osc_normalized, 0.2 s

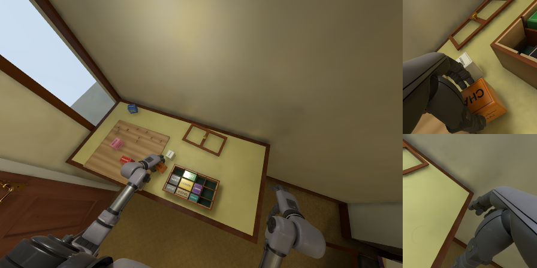R 350 -270 1103, 0 0 -100, 100 0 0, 96, tips 15 -12 123, 26 105 124, 5 106 125, -16 106 122, -40 102 103. L 347 358 916, 0 0 -100, -97 24 0, 57, tips 15 -11 124, 24 -82 125, 5 -83 125, -11 -40 66, -27 -38 59. Base. Camera 221 22 1783, 44 16 -88, 34 -94 0

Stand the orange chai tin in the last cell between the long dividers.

[0.000, 0.000, 0.000, 0.000, 0.000, 0.000, -1.00, 0.000, 0.000, 0.000, 0.000, 0.000, 0.000, 0.000, 0.000, 0.000, 0.000, 0.000, 0.000, 0.000, 0.000, 0.000, -0.001, 0.001, -0.010, 0.000, 0.000, 0.000, 0.00, 0.000, -0.013, 0.000, -0.001, 0.013, 0.000, 0.000, 0.024, 0.000, 0.000, 0.000, 0.000, 0.000, 0.000, 0.000, 0.000, 0.000, 0.000]
